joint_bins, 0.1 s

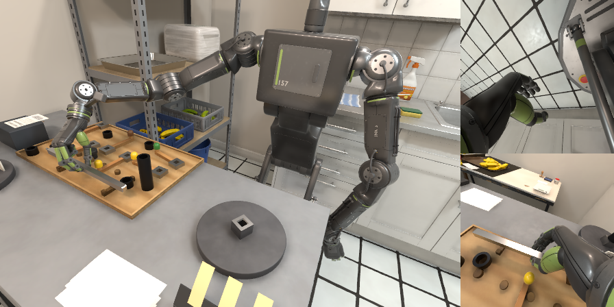R joints 43 47 -14 52 77 -66 -17, 587 -468 915, 2 39 -92, 100 1 3, 10, tips 15 35 123, 23 61 124, 6 60 125, -10 40 59, -21 40 54. L joints 21 21 -118 42 68 -42 67, 44 282 462, -87 5 -49, -47 -40 79, 50, tips 15 -14 125, 21 -79 126, 4 -80 125, -12 -80 122, -28 -82 109. Torso joints 459. Base. Camera 904 159 1327, -77 -37 -51, -47 88 7

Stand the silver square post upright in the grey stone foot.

126 130 123 150 119 128 139 0 128 128 128 128 128 128 128 128 128 128 128 128 128 128 128 128 128 128 128 128 128 128 132 128 128 128 128 128 128 128 128 128 128 128 128 128 128 128 128 128 128 128
